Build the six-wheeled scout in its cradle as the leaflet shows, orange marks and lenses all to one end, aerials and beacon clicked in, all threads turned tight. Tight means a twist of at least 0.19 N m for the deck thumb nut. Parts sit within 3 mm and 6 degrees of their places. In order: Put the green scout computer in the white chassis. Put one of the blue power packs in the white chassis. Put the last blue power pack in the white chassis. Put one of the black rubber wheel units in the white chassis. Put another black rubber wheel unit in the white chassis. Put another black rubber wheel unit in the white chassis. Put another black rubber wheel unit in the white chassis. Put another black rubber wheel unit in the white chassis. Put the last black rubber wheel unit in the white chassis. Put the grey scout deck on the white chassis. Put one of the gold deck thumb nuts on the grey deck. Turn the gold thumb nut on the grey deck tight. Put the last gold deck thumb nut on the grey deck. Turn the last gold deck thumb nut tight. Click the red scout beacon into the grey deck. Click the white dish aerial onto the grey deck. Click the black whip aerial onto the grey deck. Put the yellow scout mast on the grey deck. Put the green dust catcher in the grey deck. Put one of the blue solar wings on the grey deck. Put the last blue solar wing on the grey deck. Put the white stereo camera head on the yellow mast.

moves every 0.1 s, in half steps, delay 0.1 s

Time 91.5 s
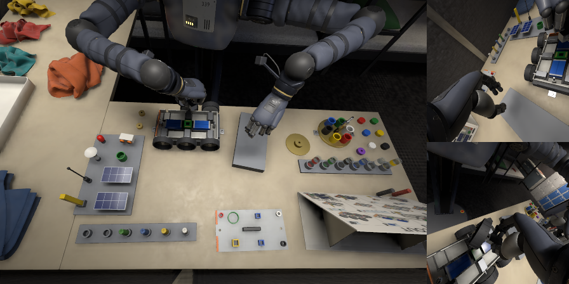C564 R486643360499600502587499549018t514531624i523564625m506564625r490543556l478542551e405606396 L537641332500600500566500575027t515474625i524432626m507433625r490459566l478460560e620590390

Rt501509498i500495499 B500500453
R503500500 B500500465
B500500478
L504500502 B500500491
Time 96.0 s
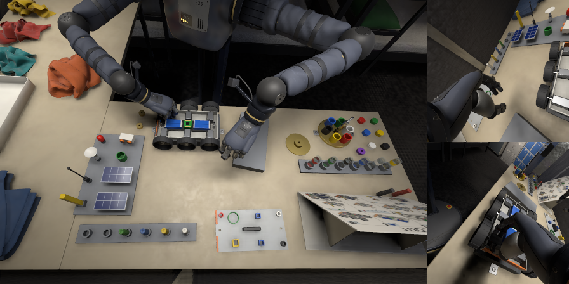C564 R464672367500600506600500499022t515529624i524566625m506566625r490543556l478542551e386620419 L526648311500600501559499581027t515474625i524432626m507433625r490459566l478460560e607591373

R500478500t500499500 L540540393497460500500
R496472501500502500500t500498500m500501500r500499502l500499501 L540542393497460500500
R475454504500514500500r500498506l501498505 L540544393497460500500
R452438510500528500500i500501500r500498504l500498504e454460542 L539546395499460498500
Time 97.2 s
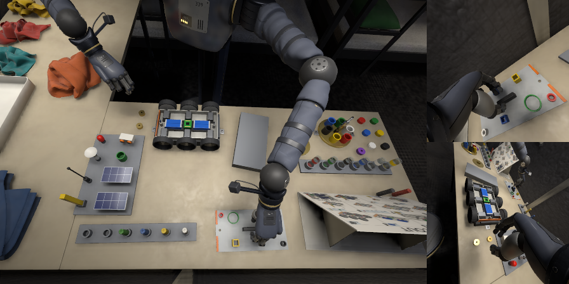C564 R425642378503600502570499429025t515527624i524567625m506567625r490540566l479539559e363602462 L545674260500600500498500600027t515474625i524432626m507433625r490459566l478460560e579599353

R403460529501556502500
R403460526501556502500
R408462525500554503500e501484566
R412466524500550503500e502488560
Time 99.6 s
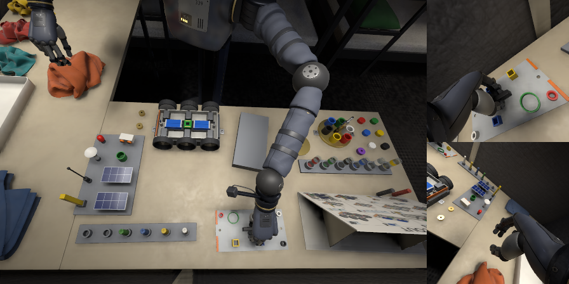C564 R387627389501600500501500400025t515527624i524567625m506567625r490540566l479539559e362598487 L544682260500600500497500600009t515464624i523441625m506440625r490459565l478460559e577603352

Lt501494498i500504499m500503499r500500501
Lt503475489i497513495m499512494r500500498l501499498
Lt506460478i496521490m499518489r500500497
Lt506459475i496522489m498520488l501499497
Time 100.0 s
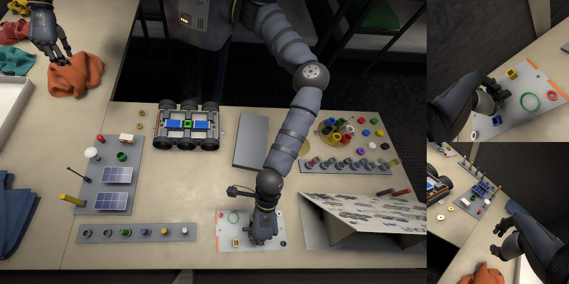C564 R387627389501600500501500400025t515527624i524567625m506567625r490540566l479539559e362598487 L544682260500600500497500600006t515463623i524442625m507442624r490459564l479461558e577603352

L500494500t506460476r500500497l501500497
L500490500i495521490
L500486500t506460476m496520489r500500497l500500498
L498486501r499500497l500500498
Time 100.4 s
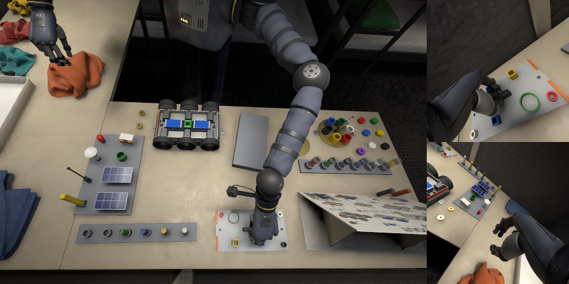C564 R387627389501600500501500400025t515527624i524567625m506567625r490540566l479539559e362598487 L544681260500600500497500600006t515462623i521442625m508442624r491460561l479460555e577603352

L498490501
L500494500i499524488r500499497l500499498
hold
hold
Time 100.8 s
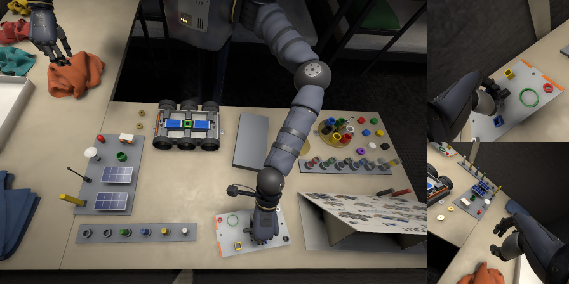C564 R387627389501600500501500400025t515527624i524567625m506567625r490540566l479539559e362598487 L544679260500600500497500600006t516462623i523442625m505443624r490459558l479460553e577602352

L494476512500502500500t505460476i497523489r500499498l500499499
L484454528
L469444553500502500500
L453444579500504500500i499524488r499499499l500499499
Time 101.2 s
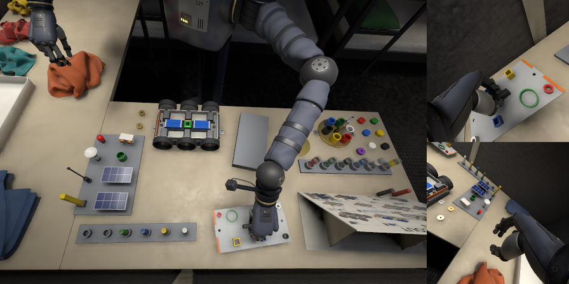C564 R387627389501600500501500400025t515527624i524567625m506567625r490540566l479539559e362598487 L541672266500600500498500600005t515462623i520441625m505443624r490458556l478459551e583597354

L444448593500506503500e545466528
L441456599e540474527
L440464602501504502500e530480522
L439466603501506502500e521482517
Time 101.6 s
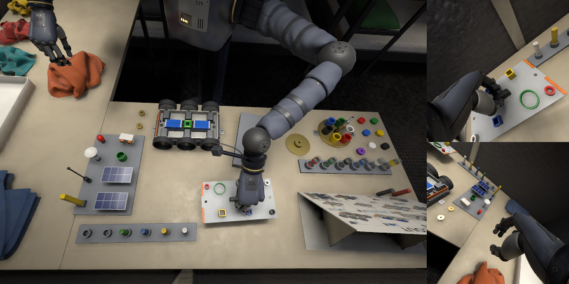C564 R387626389501600500501500400025t515527624i524567625m506567625r490540566l479539559e362598487 L528662287499600499502501600005t515462623i522442625m505443624r490457556l478458551e591591360

L437470604501506502500e510484510
L437474604501506502500e504488505
L436476603500506503500t504461476i497523489e490486498
L436480605501506502500e484484493
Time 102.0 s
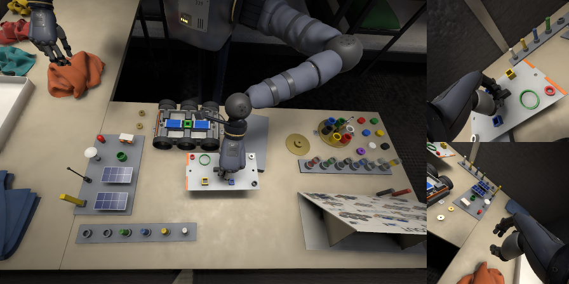C564 R387627389501600500501500400025t515527624i524567625m506567625r490540566l479539559e362598487 L515656309497600498506502600005t515462623i522442625m505443624r490457556l478458551e592588361

L436484605501506502500e473484486
L436488605501506502500e464484480
L437492607501506502500e447482476
L437496604501506502500e436484472
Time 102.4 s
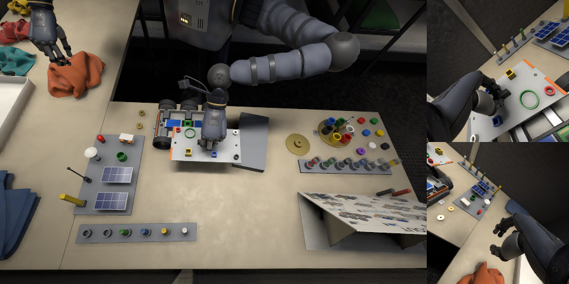C564 R387627389501600500501500400025t515527624i524567625m506567625r490540566l479539559e362598487 L501653332496600498510503599005t515462623i522441625m505443624r490457556l478458551e585585357

L441502599500504500500e425486468
L444510593500504500500e415492468
L455518575501504502500e426500475
L467524555501504502500e441508481
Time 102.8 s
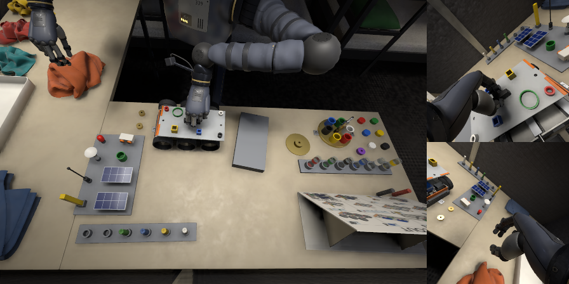C564 R386627389501600500501500400025t515527624i524567625m506567625r490540566l479539559e362598487 L489655352495600498513503599005t515462623i522441625m505443624r490457556l478458551e568583351

L482524532t503461477m500519489e457512488
L494522515e481512492
L498512504e495508497
Le497502500
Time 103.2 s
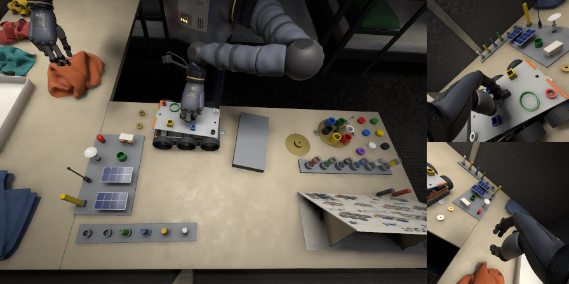C564 R387627389501600500501500400025t515527624i524567625m506567625r490540566l479539559e362598487 L487660357495600498514503599006t514462623i522442625m506442624r490457556l478458551e561585349

L500498500
hold
hold
hold
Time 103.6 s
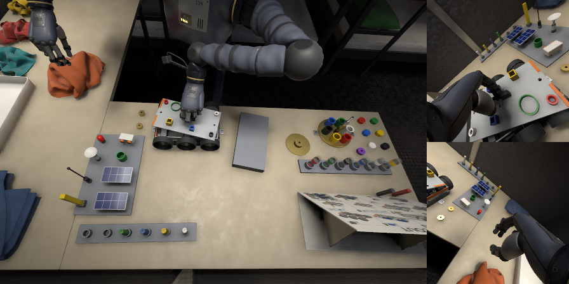C564 R387627389501600500501500400025t515527624i524567625m506567625r490540566l479539559e362598487 L487660357495600498514503599005t513462623i522442625m506441625r490457556l478458551e561585349

hold
L500500500499494498500
L498500501497488500500
L497502503497482497500
L498502501497480497500t506461478m498522488
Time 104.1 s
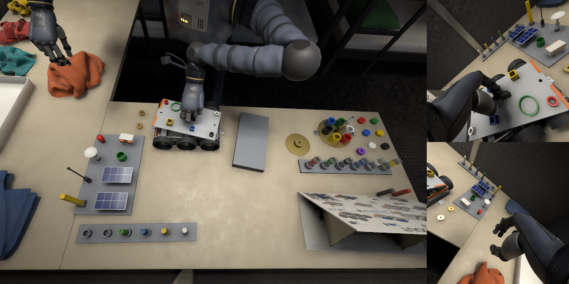C564 R387627389501600500501500400025t515527624i524567625m506567625r490540566l479539559e362598487 L487660357495600497508504600005t512462623i522443625m507441625r490457556l478458551e557586348

L500502500497482497500
L500502500497486497500
L498500501499490498500
L498500501499494498500t508461477i497521490m498522487
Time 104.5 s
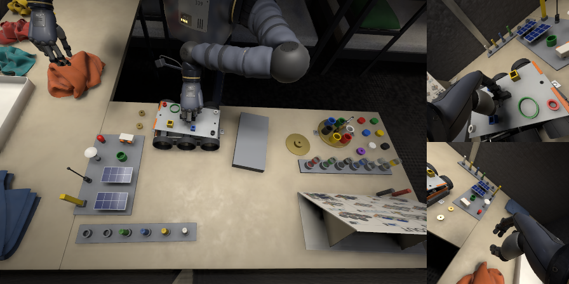C564 R387627389501600500501500400025t515527624i524567625m506567625r490540566l479539559e362598487 L487661357498600494496505600005t512462623i522443625m507441625r490457556l478458551e552587348

L500502500
L501504502
L501508502i495518491
L501512502
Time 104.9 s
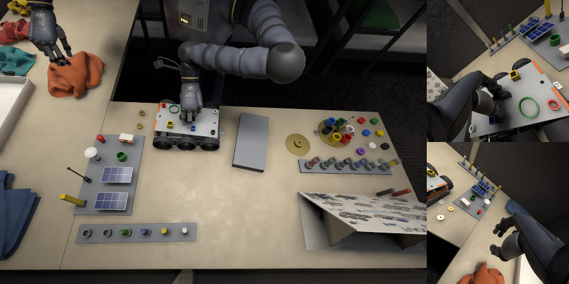C564 R387627389501600500501500400025t515527624i524567625m506567625r490540566l479539559e362598487 L487662357499600494494506600005t513462623i525444625m505441625r490457556l478458551e551587347

L500514500e496502498
L500514500t508461477i496520490
L500518500
L502524499
